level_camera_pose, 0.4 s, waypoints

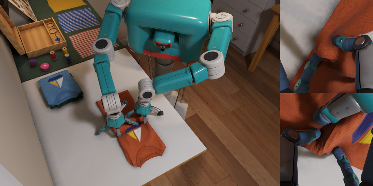R -99 966 598, 6 100 1, 24 0 -97, 30, tips 0 -21 123, 92 0 112, 0 23 123, -92 0 112. L 12 967 663, -9 100 -2, 24 0 -97, 27, tips 0 21 123, 96 0 108, 0 -20 123, -96 0 108. Base. Camera 982, 0 76 65, 100 0 0
R475741399506600501524500403030t500500500i500500500m500500500r500500500 L503742416491600498524500403027t500500500i500500500m500500500r500500500 B500500500

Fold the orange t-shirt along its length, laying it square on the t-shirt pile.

R475742399506600501524500403015t500509500i503500497m500492500r496500496 L503742416492600499524501403015t500494500i501500500m500507500r501500500
